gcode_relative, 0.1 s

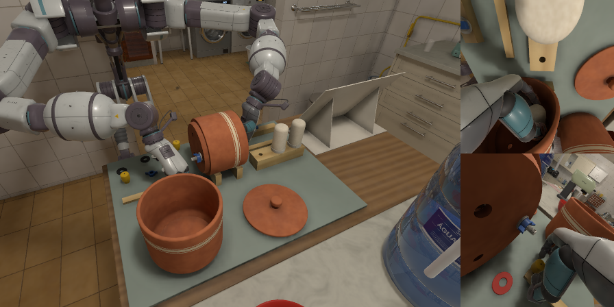R 789 54 34, 1 0 -100, 97 25 1, 25, tips 24 27 133, 25 89 135, 9 54 93. L 776 249 121, 49 -86 -17, 30 -1 95, 42, tips 21 -28 153, 29 -89 154, 6 -90 155. Base. Camera 1372 -52 656, -68 35 -64, 44 90 2

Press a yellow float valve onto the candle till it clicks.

T1 G91 G1 X0.0 Y0.1 Z-1.9
T2 G91 G1 X0.0 Y0.0 Z0.0 A0.0 B0.0 C0.0 S26.7
